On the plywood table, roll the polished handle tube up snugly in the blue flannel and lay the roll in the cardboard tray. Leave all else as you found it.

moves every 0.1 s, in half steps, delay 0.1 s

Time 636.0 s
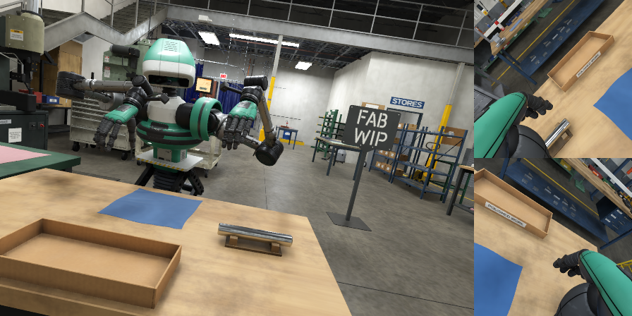C509 R417540458500600500471501404096t515488623i521606624m504606625r487607622l472604602e343500510 L504521450500600500529500596096t515512623i521394624m504394625r487393622l472396602e544533523

hold
B498502502
B494507506
B487514512
R506498503 L506500503 B480521519
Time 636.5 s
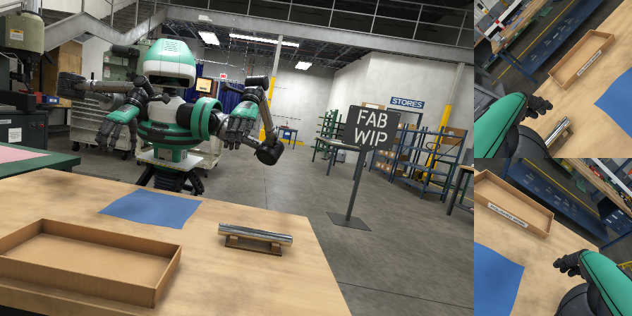C509 R419540459501600501472501404096t515488623i521606624m504606625r487607622l472604602e345500510 L506521452501600500528500596096t515512623i521394624m504394625r487393622l472396602e545533524

B474526524
B470530528
B468533531
B467535532
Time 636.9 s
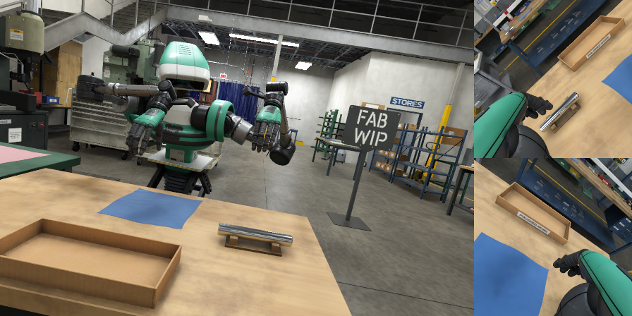C509 R441540466500600501479501402096t515488623i521606624m504606625r487607622l472604602e361500512 L529521465500600500522500598096t515512623i521394624m504394625r487393622l472396602e560533538

B467534531
B469532529
B473528526
B478523521
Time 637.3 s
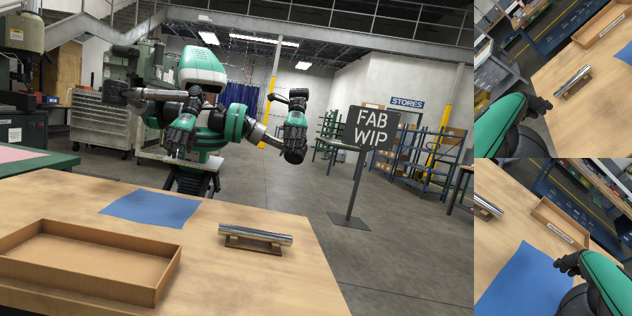C509 R467540476500600500487500401096t515488623i521606624m504606625r487607622l472604602e383500515 L554521483500600500513500599096t515512623i521394624m504394625r487393622l472396602e579533558

B483517516
B491510509
hold
hold
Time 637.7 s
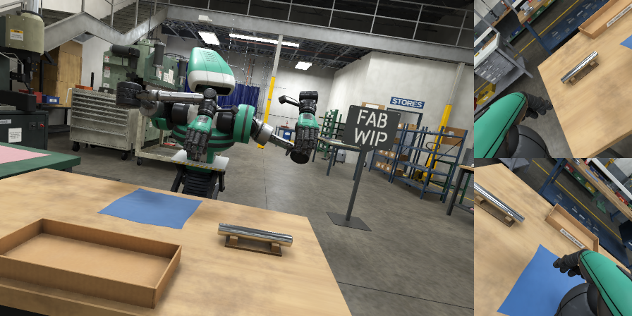C509 R478540482500600500491500400096t515488623i521606624m504606625r487607622l472604602e395500518 L565521491500600500509500600096t515512623i521394624m504394625r487393622l472396602e589533570

hold
hold
hold
hold
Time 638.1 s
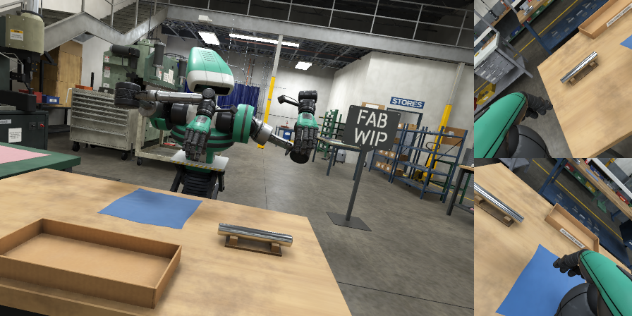C509 R477540481500600501491501400096t515488623i521606624m504606625r487607622l472604602e395500517 L564521491500600500509500600096t515512623i521394624m504394625r487393622l472396602e589533570

hold
hold
hold
hold
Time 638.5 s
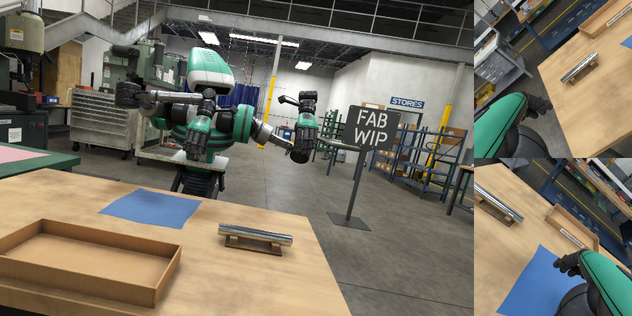C509 R477540481500600501491501400096t515488623i521606624m504606625r487607622l472604602e395500517 L564521491500600500510500600096t515512623i521394624m504394625r487393622l472396602e589533570

R474492502500498500500
R444484505500496500500
R416476505498494500500
R406474506498494500500
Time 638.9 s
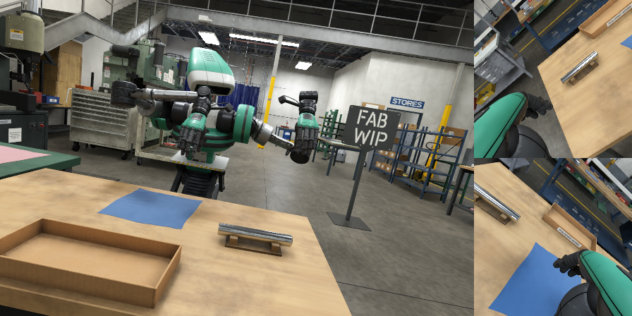C509 R471538482500600500492500400096t515488623i521606624m504606625r487607622l472604602e390500519 L564521491500600500510500600096t515512623i521394624m504394625r487393622l472396602e589533569

R402474506500494500500
R402474508500494500500
R400472508500494500500
R400472506500492502500
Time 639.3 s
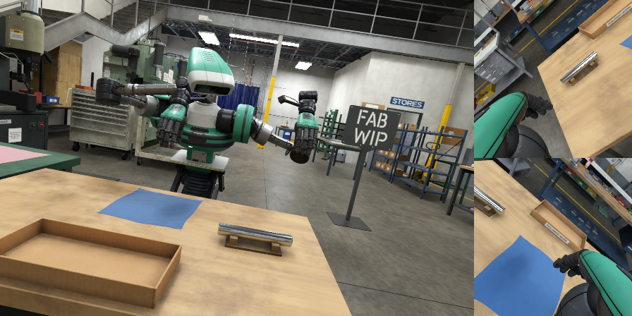C509 R451533483501600499497499400096t515488623i521606624m504606625r487607622l472604602e371500526 L564521491500600500510500600096t515512623i521394624m504394625r487393622l472396602e589533569

R400472506500492502500
R400474506500494502500
R400474506500494500500
R400474506500494500500
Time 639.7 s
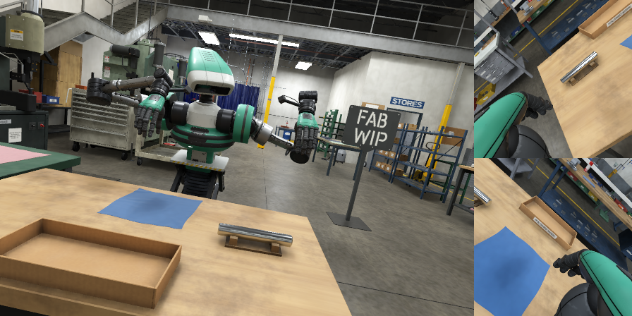C509 R431528484500600499502499400096t515488623i521606624m504606625r487607622l472604602e356502539 L564521491500600500510500600096t515512623i521394624m504394625r487393622l472396602e589533569

R402474506500494500500
R406474508500494500500
R418476507500494500500
R434482506
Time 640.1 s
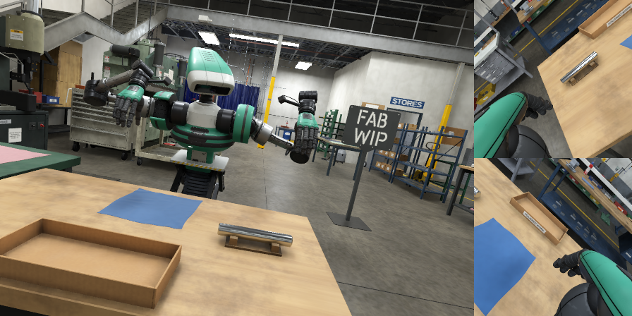C509 R412522486500600498506498400096t515488623i521606624m504606625r487607622l472604602e344504554 L564521491500600500510500600096t515512623i521394624m504394625r487393622l472396602e589533570

R462488501498498502500
hold
hold
hold
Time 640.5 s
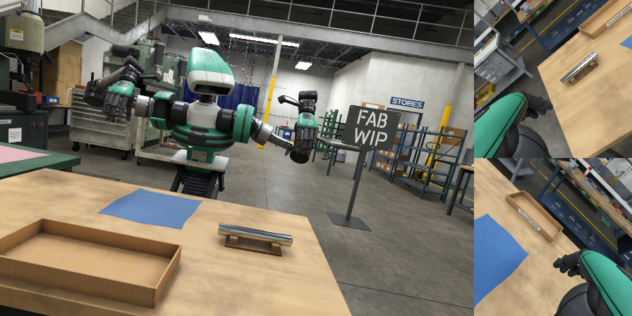C509 R405521486500600497508497400096t515488623i521606624m504606625r487607622l472604602e341505561 L564521491500600500509500600096t515512623i521394624m504394625r487393622l472396602e589533570

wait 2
L500498498498500502500
L501496492496498504500
L505494484495496508500e497504492
L506490475493494511500e497506486
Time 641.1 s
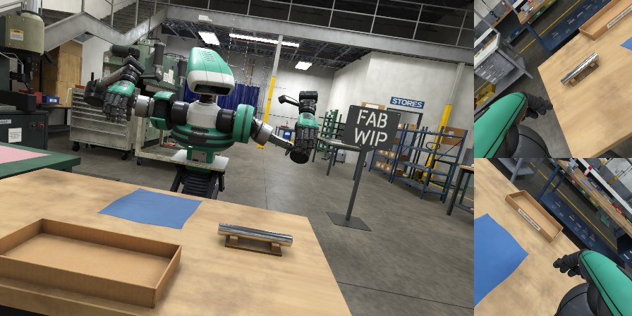C509 R405521486500600497508498400096t515488623i521606624m504606625r487607622l472604602e341505561 L564521490499600499509501600096t515512623i521394624m504394625r487393622l472396602e589533569

L505488469489494515500e495510482
L505486463487492517500e495510482
L506482455486490519500e492510479
L508478449486490521500e492510473
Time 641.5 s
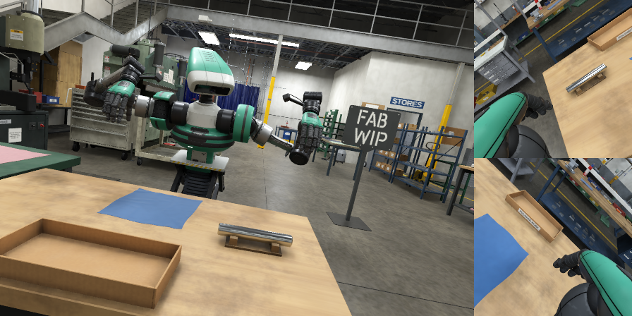C509 R406521486500600498508498400096t515488623i521606624m504606625r487607622l472604602e341505561 L565518484490599493504508600096t515512623i521394624m504394625r487393622l472396602e588535567

L507478443484490523500e489512467
L505480437484492525500e487514463
L500482432484492527500e485512459
L494488426488494529500e482510453
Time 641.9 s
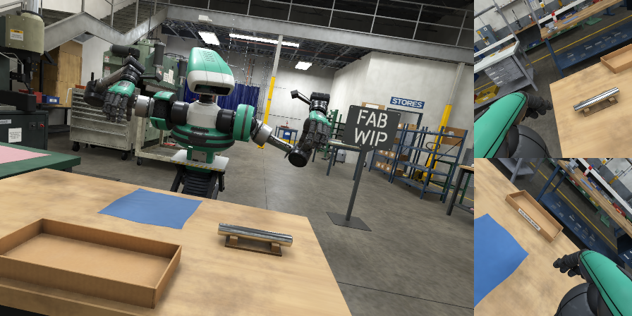C509 R406521486500600497508498400096t515488623i521606624m504606625r487607622l472604602e341505561 L566514473475595482496517598096t515512623i521394624m504394625r487393622l472396602e586536560

L481500421492498527500e480510448
L467514416498504524500e475508442
L451530416504508520500e471504438
L437540419509512515500e469500438
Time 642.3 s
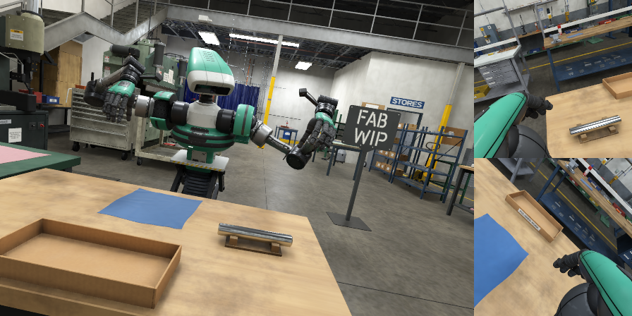C509 R406521486499600497508498400096t515488623i521606624m504606625r487607622l472604602e341505561 L562514457458588478491520597096t515512623i521394624m504394625r487393622l472396602e582538550

L423546424513516511500e467494437
L414548427515518507500e467488437
L408544431514518501500e465480439
L408542437514516497500e463474441
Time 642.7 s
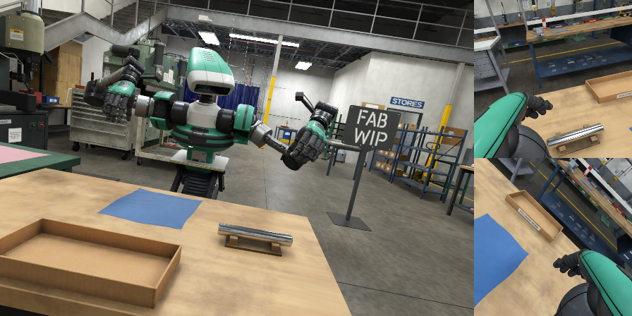C509 R406521486499600497508497400096t515488623i521606624m504606625r487607622l472604602e341505561 L548522442449586490499511599096t515512623i521394624m504394625r487393622l472396602e575536537

L411534443511514493500e461468445
L417530449509514489500e461462447
L426524454509512483500e464456451
L438520457506508479500e464452455
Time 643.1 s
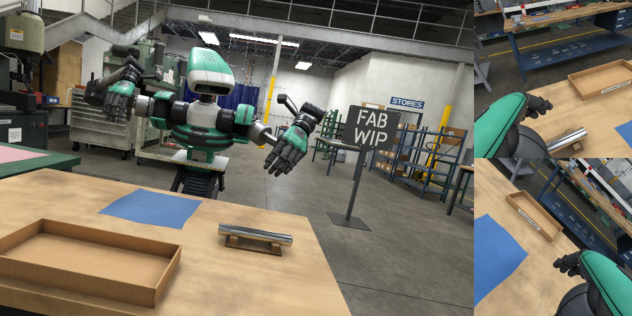C509 R406520486499600497508497400096t515488623i521606624m504606625r487607622l472604602e341505561 L531530431452588504510502599096t515512623i521394624m504394625r487393622l472396602e567530526

L448514460504506478500e465448461
L463504465504504478500e467442469
L477498468502502476500e468444473
L489490469500498474500e470446480
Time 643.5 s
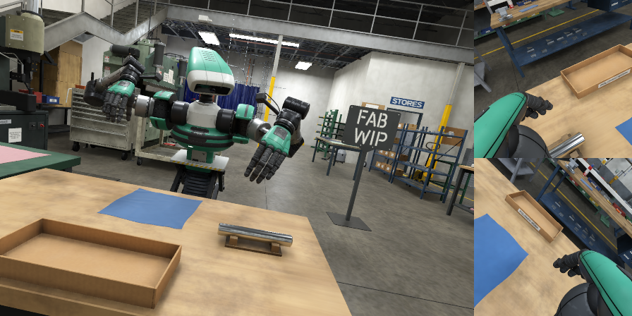C509 R406520486500600497508497400096t515488623i521606624m504606625r487607622l472604602e341505561 L521533423466593510515495599096t515512623i521394624m504394625r487393622l472396602e560519517

L500484472498496474500e472448482
L510478475496496476500e477450488
L516474477494496478500e479454492
R500498502 L520472480494494480500e481454494
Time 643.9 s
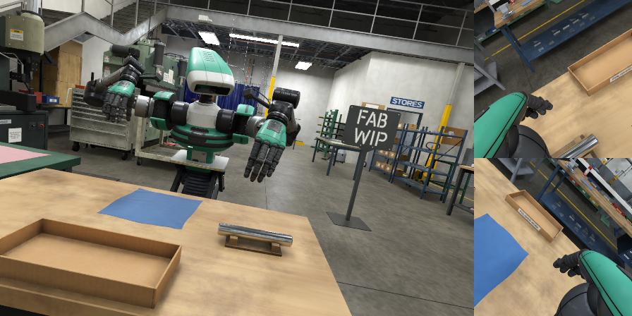C509 R405521486500600498508498400096t515488623i521606624m504606625r487607622l472604602e341505561 L521530417482598509512493599096t515512623i521394624m504394625r487393622l472396602e554508514

L523472484494492480500e486460499
L523472486495494482500e486468499
L519472488495494486500e488472499
L517478493497496490500
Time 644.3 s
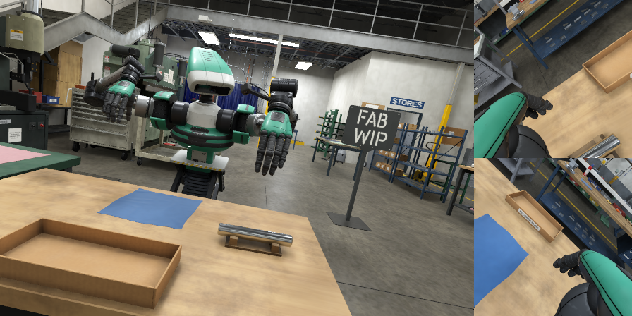C509 R405520486500600497508498400096t515488623i521606624m504606625r487607622l472604602e341505561 L526525413495600505507495600096t515512623i521394624m504394625r487393622l472396602e551500513

L512484495497496492500
L508490497
L504496500
hold
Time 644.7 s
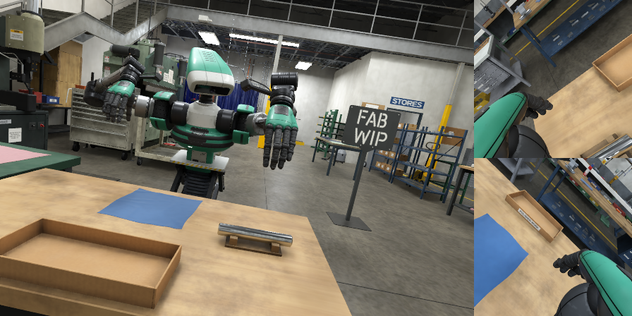C509 R405521486500600498508498400096t515488623i521606624m504606625r487607622l472604602e341505561 L529521412500600503504497600096t515512623i521394624m504394625r487393622l472396602e549497513

hold
R500500500
hold
R500506500 L500504500
R500516498502500500500e499524492 L500518498e501530492
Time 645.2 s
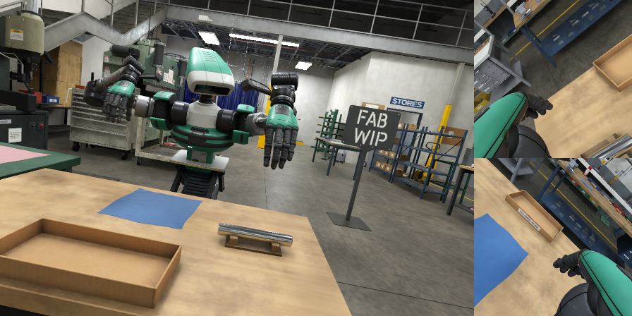C509 R405521486500600497508498400096t515488623i521606624m504606625r487607622l472604602e341505561 L529521412500600503504497600096t515512623i521394624m504394625r487393622l472396602e549497513

R500532498e501548484 L500536498e505560486
R500550496e498566482 L500554496502500500500e507580483
R500558496502500500500e497570484 L502558496e509582483
R500552498e497562486 L500552498e507574485
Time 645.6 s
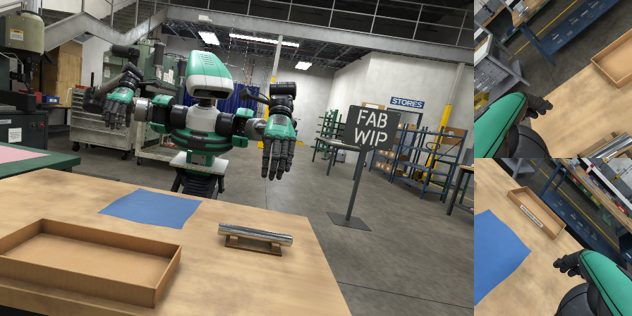C509 R405528486500600498508498400096t515488623i521606624m504606625r487607622l472604602e341513559 L529530411500600504504496600096t515512623i521394624m504394625r487393622l472396602e550507511

R500534500e499550486 L500536500e507558487
R500532502e499546486 L500532502e505554488
R500534502e499548486 L500534502e507554487
R502536500e499550484 L500536500502500500500e507556487
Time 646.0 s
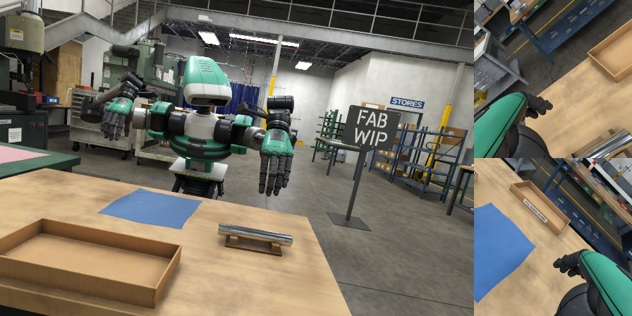C509 R405537486500600499508499400096t515488623i521606624m504606625r487607622l472604602e341524556 L529538411500600504504496600096t515512623i521394624m504394625r487393622l472396602e551520508

R500540498e498556482 L500542500e507564483
R500546500e498562480 L500544500e507572483
R500544500e498564480 L500544500e507576483
R500542502e498564478 L500540502e504574482
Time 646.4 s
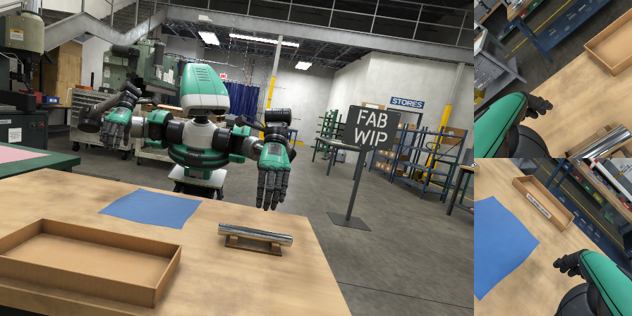C509 R405546485500600499508499400096t515488623i521606624m504606625r487607622l472604602e340535553 L529547411500600504504496600096t515512623i521394624m504394625r487393622l472396602e553533505

R500542502e500566476 L502540502e502576482
R500542502e500566476 L502538502498500500500e502576482
R502536504e502562474 L500532502e498572480
R502522506498498500500e503556468 L500520504e494562478
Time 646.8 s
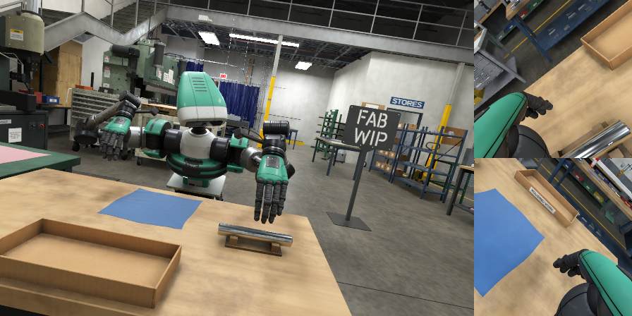C509 R405554485500600499507499400096t515488623i521606624m504606625r487607622l472604602e340548548 L529555411500600503504497600096t515512623i521394624m504394625r487393622l472396602e554548502

R501506506e504538474 L501502506e490540481
L500494504500500500500e493518491
R500494502 Le496500498
hold
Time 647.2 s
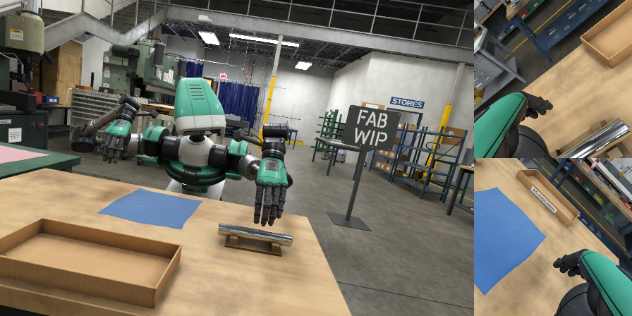C509 R405555486500600498508498400096t515488623i521606624m504606625r487607622l472604602e340556543 L529556412500600503504497600096t515512623i521394624m504394625r487393622l472396602e553557498

hold
hold
L500504500500500500500
Li501500500r500505501
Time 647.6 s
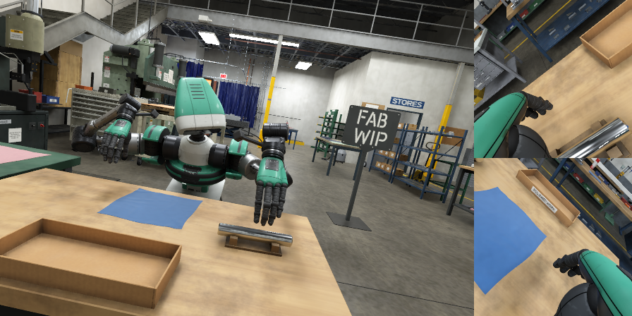C509 R405556486500600498508498400096t515488623i521606624m504606625r487607622l472604602e340556543 L529556412500600503504497600096t515512623i521394624m504394625r487393622l472396602e552557498

Lm501500500r500528499l501515506
L500500500i502500500m502500500r501560478l505546502
R500500500 Lr502560452l507564478
Lr503536447l506549454
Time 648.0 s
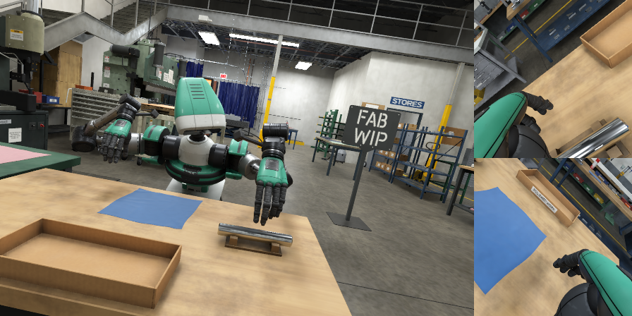C509 R405556486500600498508498400096t515488623i521606624m504606625r487607622l472604602e340556543 L529556412500600503504497600096t515512623i523395624m505394625r486439613l474427609e553557498

Lr502509465l503521458
Ll500500478
Ll500498493
Lr500500499
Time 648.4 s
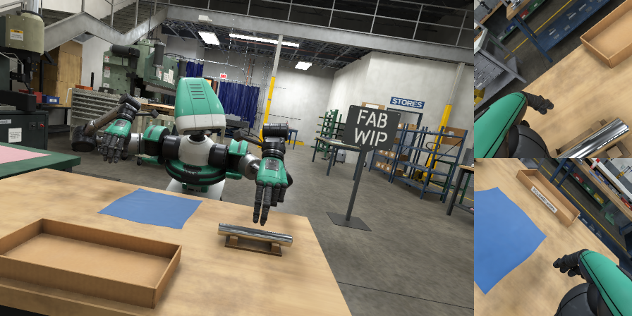C509 R405555486500600498508498400096t515488623i521606624m504606625r487607622l472604602e340556543 L529556412500600503504497600096t515512623i523394624m506394625r490460567l478461563e553557498

Le515484509
Ll501500499e525468516
L500498500e528460518
Le523462516
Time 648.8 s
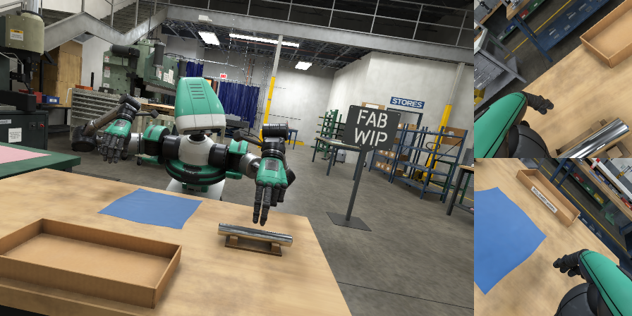C509 R405555486500600498508498400096t515488623i521606624m504606625r487607622l472604602e340556544 L529556412500600503504497600096t515512623i523394624m506394625r490460566l479461560e555554500

Le521464516
L500500500500500500500e520462518
L500498502e518460519
Le513462515
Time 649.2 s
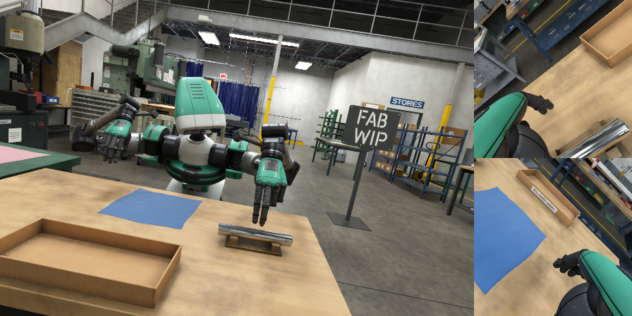C509 R405556486500600498508498400096t515488623i521606624m504606625r487607622l472604602e340556544 L529556412500600503504497600096t515512623i523394624m506394625r490460566l479461560e559547503

Le511462517
Le507464513
Le507462517
hold
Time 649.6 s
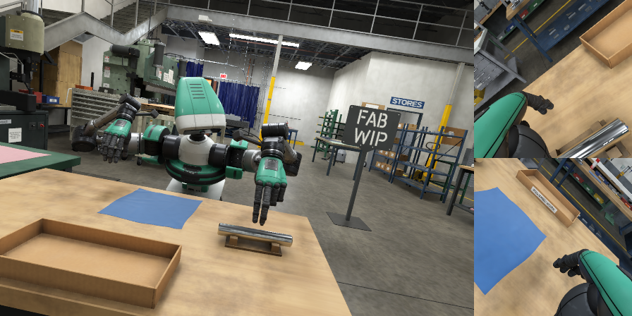C509 R405556486500600498508498400096t515488623i521606624m504606625r487607622l472604602e340555544 L529556412500600503504497600096t515512623i523394624m506394625r490460566l479461560e561539506

L500498500
hold
hold
hold
hold
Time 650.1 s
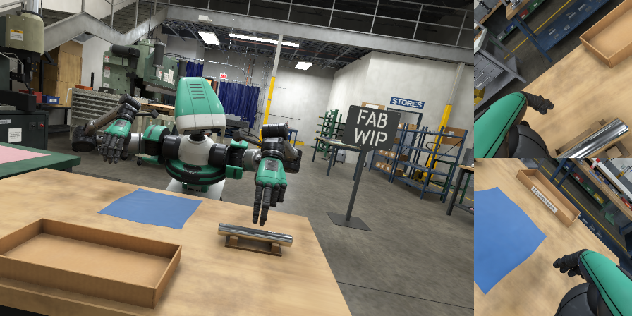C509 R405556486500600498508498400096t515488623i521606624m504606625r487607622l472604602e340556544 L529556412500600503504497600096t515512623i523394624m506394625r490460566l479461560e562536507

Re497494506
Re493478517
Re490464527
Re489464531
Re490468529
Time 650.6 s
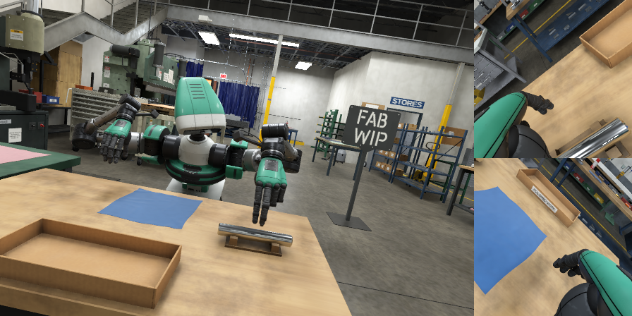C509 R405556486499600498508498400096t515488623i521606624m504606625r487607622l472604602e339552546 L529556412500600503504497600096t515512623i523394624m506394625r490460566l479461560e562536507

Re492470527
Re494474523
Re496472522 Le502500500
Re500474522
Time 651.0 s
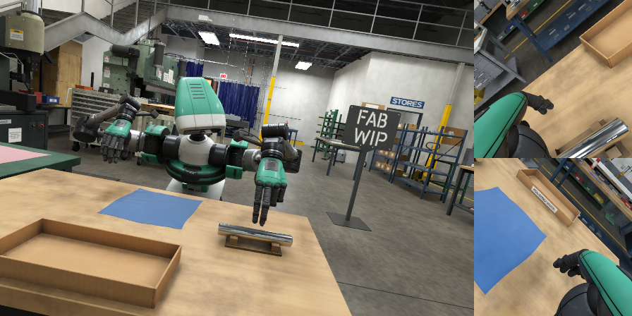C509 R405556486500600498508498400096t515488623i521606624m504606625r487607622l472604602e338546552 L529556412500600503504497600096t515512623i523394624m506394625r490460566l479461560e562536507

Re498476522
Re500478518
hold
hold
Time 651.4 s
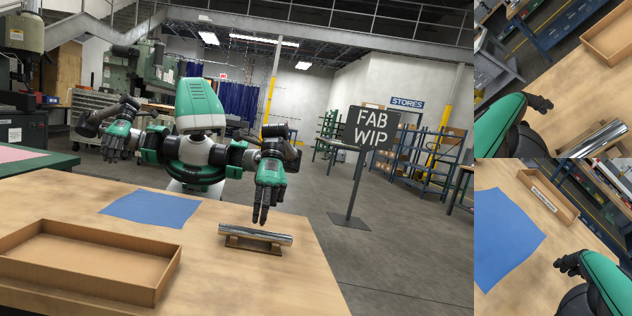C509 R405556486500600498508498400096t515488623i521606624m504606625r487607622l472604602e338541556 L529556412500600503504497600096t515512623i523394624m506394625r490460566l479461560e562536507

hold
L502528504t500496501i501507501m500504500
L505556508500498500500t500491501i501513501m500509500
L507580511t500489501i500514501m500512500e530528518
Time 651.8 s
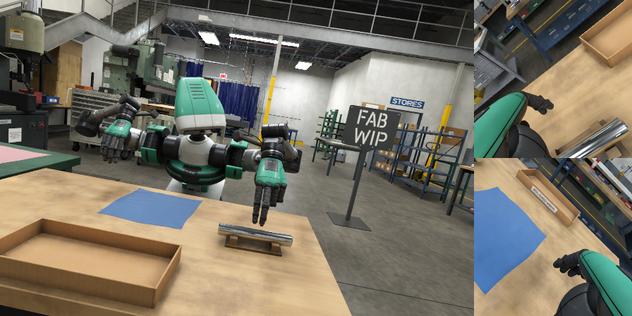C509 R405556486500600498508498400096t515488623i521606624m504606625r487607622l472604602e338540556 L529558412500600503504497600096t515512623i523396625m506394625r490460566l479461560e562537508

L507582509500496500500t500487500i500512500m500512500e525526516
L505574508t500488500i500512500m500512500e519520512
L500556504t500487500i500511500m500512500
L498532502t500486500i500511500m500512500
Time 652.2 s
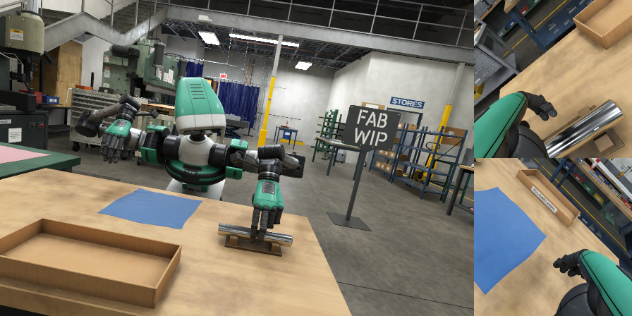C509 R405556486500600498508498400096t515488623i521606624m504606625r487607622l472604602e338540556 L530573414500600503502497600070t515497624i524413626m506409625r490460566l479461560e568542511

Lt500487500i500512500m500512500
Lt500489500i500512500m500512500
L502498500t500491500i500513500m500512500
Lt500495500i500499500m500512500
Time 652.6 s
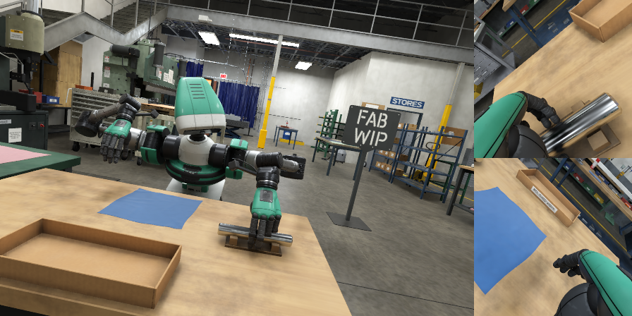C509 R405556486500600498508498400096t515488623i521606624m504606625r487607622l472604602e338540556 L530578414500600503502497600041t515481624i524427626m506424625r490460566l479461560e568543511

Lt500497499i499503499m500501499r500500499l500500499
Lt501492498i499503498m500499498r500500497l500500497
Lt501485496i499509497m500501497
Lt501483496i499509498m500505498r500500497l501500497
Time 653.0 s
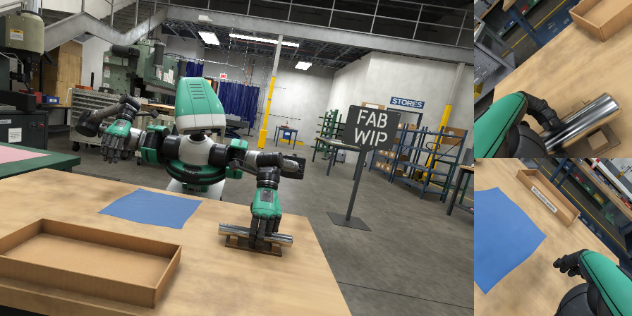C509 R405556486500600498508498400096t515488623i521606624m504606625r487607622l472604602e338540556 L530578414500600503502497600032t515478624i523431625m506430625r490460565l479461559e568543511

Lt501484496i499509498m500508498r500500497l501499497
Li499510498m500507499
Lt501488497i499511498m500508499r500500497l500500498
Lt501490498i499510498m500507499r500499497l500500498
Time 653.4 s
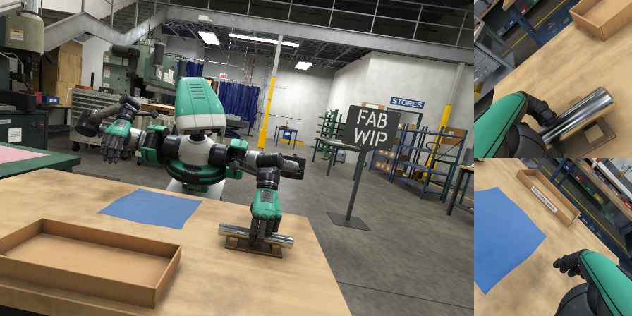C509 R405556486500600498508498400096t515488623i521606624m504606625r487607622l472604602e338540556 L530578414500600503502497600014t516466622i523438624m506436623r490460561l479460555e568544511

L498494502t500491498m500506499l500500498
Lt500489497i499509498m500505499r500499497l500499498
Lt501488496i499509498m500505499l500499498
Lt501487496m500505499r500499498l500499498
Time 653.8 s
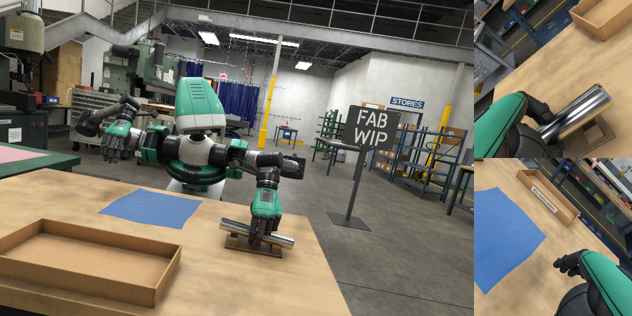C509 R405556486500600498508498400096t515488623i521606624m504606625r487607622l472604602e338540556 L530578414500600503502497600008t516464622i523442624m506441623r490459558l478460553e568543511

Lt502486495i499509497m500505498
Li499510497r500499499l500499499
Lt501493498i500505499m500502499
Lt500501500i499500500m500499500r500501500l500500501
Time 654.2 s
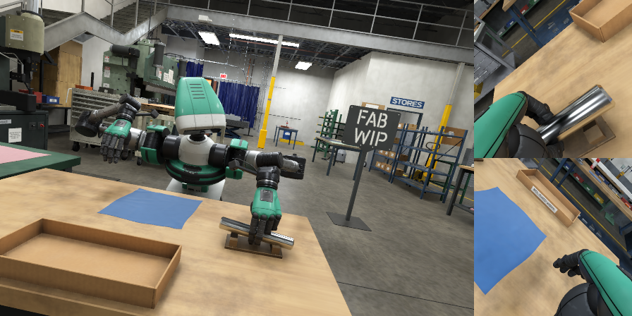C509 R405556486500600498508498400096t515488623i521606624m504606625r487607622l472604602e338540556 L530577414500600503502497600007t515464622i523443624m507442623r490458556l478459551e568543511

Lt500501500i499499500m500498500l500501501
Lt500501500i499498500m500498500
Lt500501500i500498500m500498500
Lt500502500i500497500m500497500
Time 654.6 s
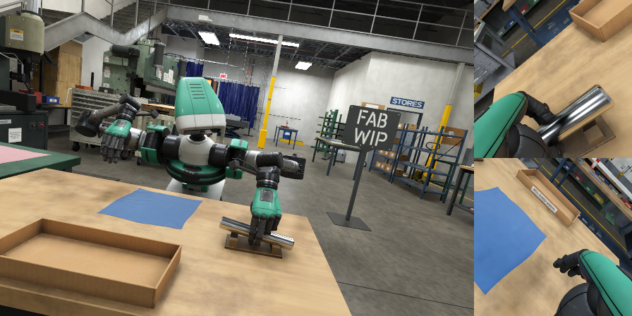C509 R405556486500600498508498400096t515488623i521606624m504606625r487607622l472604602e338540556 L530577414500600503502497600011t515467623i523441625m507440623r490459557l478459552e568543511

Lt500511501i501488500m500489501r500501502l501500502
Lt500520501i501480500m499481501r500501506
Lt500522500i501478499m499479500r500501505l501502505
Lt500511501i500488500m499487500
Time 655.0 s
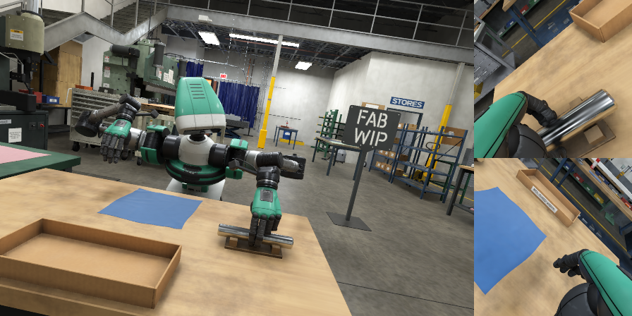C509 R405556486500600498508498400096t515488623i521606624m504606625r487607622l472604602e338540556 L530577414500600503502497600033t515477624i523429625m507429625r490460559l478459553e568543511

Lt500501500i500499500m500498500r500500502l500500503
Lm500504501r500500502l500500502
Lt500497500r500500502
Lr500500502l500500502
